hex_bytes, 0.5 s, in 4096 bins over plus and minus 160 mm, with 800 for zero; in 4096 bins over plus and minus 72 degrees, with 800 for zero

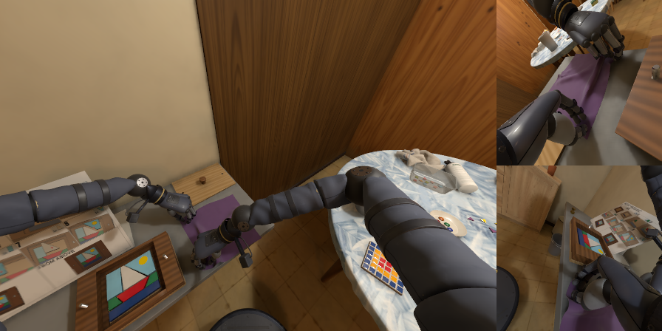R -135 599 182, -15 98 -10, -95 -17 -26, 7, tips 14 36 124, 24 58 125, 6 58 125, -10 40 66, -22 39 60. L -250 602 337, 0 100 0, -100 0 -4, 6, tips 15 -37 124, 23 -58 125, 6 -58 125, -10 -41 64, -21 -39 58. Base. Camera 616, 0 68 73, 100 0 0

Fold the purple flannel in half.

800800800800800800E1880D7E58038008008008008008008008008008008008007868447FF80680183FECE80080080080080080080080080080180F819807804813800800800
